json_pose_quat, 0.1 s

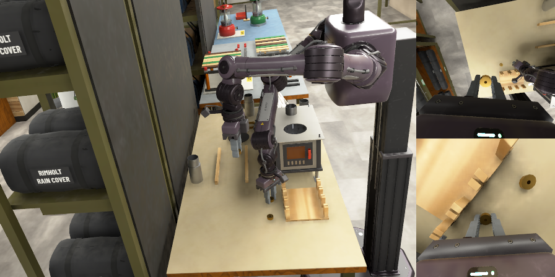R 385 87 16, 0 0 -100, 72 70 0, 25. L 490 302 393, 0 0 -100, -26 -97 0, 25. Base. Camera 431 1408 1061, 12 -87 -48, -99 -6 -14
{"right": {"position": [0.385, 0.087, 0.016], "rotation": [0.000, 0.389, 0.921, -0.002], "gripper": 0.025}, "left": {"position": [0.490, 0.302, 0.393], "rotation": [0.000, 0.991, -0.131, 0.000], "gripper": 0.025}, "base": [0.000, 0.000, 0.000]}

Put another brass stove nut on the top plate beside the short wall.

{"right": {"position": [0.386, 0.087, 0.043], "rotation": [0.000, 0.350, 0.937, -0.003], "gripper": 0.000}, "left": {"gripper": 0.000}}
